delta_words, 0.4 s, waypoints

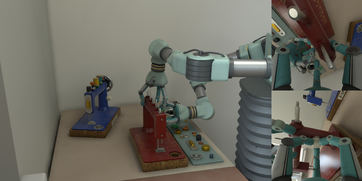R 76 501 1265, -98 0 -18, 5 96 -28, 18, tips 0 -17 132, 15 8 132, -15 8 132. L 66 433 1250, -12 99 6, -98 -10 -18, 76, tips 0 49 147, 39 -22 146, -39 -22 146. Base. Camera 600, -1 29 96, 100 3 0

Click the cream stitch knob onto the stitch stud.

R left 10 near 1 tipaway 0 close 15t500518487i476486477m523486479 L right 14 away 3 tipaway 0 close 11t500493499i500500500m500500500 B500500500
